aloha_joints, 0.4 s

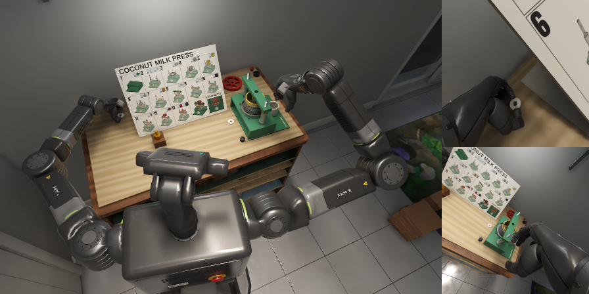R joints 146 80 -102 112 100 -91 24, 372 -368 321, 0 0 -100, 98 17 0, 43, tips 15 18 125, 23 76 126, 6 76 126, -10 41 66, -21 39 60. L joints 85 37 -89 60 81 -46 20, 677 251 24, -1 -12 -99, -99 14 0, 12, tips 17 -27 107, 18 -64 107, 6 -44 70, -10 -40 62, -21 -40 56. Torso joints 294. Base. Camera -194 -41 977, 54 -11 -83, -19 -98 1
[1.483, 0.648, -1.557, 1.052, 1.422, -0.810, 0.349, 0.12, 0.017, -0.027, 0.107, 0.018, -0.064, 0.107, 0.006, -0.044, 0.070, -0.010, -0.040, 0.062, -0.021, -0.040, 0.056, 2.550, 1.401, -1.777, 1.961, 1.740, -1.582, 0.420, 0.45, 0.015, 0.018, 0.125, 0.023, 0.076, 0.126, 0.006, 0.076, 0.126, -0.010, 0.041, 0.066, -0.021, 0.039, 0.060, 0.294, 0.000, 0.000, 0.000]

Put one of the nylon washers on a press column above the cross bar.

[1.615, 0.773, -1.515, 1.251, 1.441, -0.976, 0.383, 0.00, 0.017, -0.032, 0.104, 0.019, -0.058, 0.105, 0.006, -0.044, 0.065, -0.010, -0.041, 0.058, -0.020, -0.040, 0.054, 2.550, 1.401, -1.776, 1.960, 1.740, -1.583, 0.419, 0.45, 0.015, 0.018, 0.125, 0.023, 0.076, 0.126, 0.006, 0.075, 0.126, -0.010, 0.041, 0.066, -0.021, 0.039, 0.059, 0.294, 0.000, 0.000, 0.000]
